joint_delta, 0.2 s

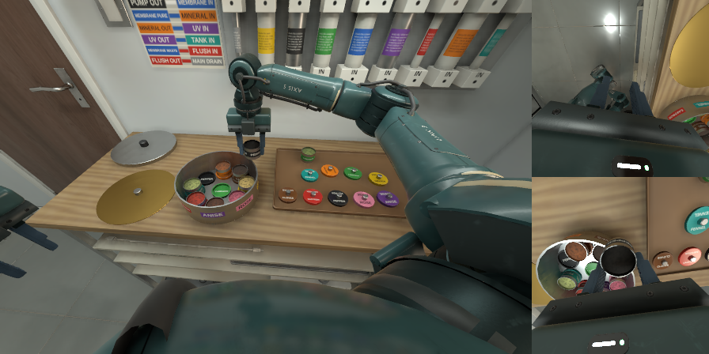R joints 89 37 -80 87 -91 100 -103, 515 -191 938, 0 -1 -100, -46 -89 1, 50. L joints 130 60 -125 120 -73 82 -82, 383 265 949, 0 0 -100, 71 -70 0, 36. Torso joints 321. Base. Head -26 44. Camera 103 -36 1252, 64 -31 -70, -44 -90 0

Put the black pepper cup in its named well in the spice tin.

R504406495427492493471491 L500501500500500500499500 B500500500
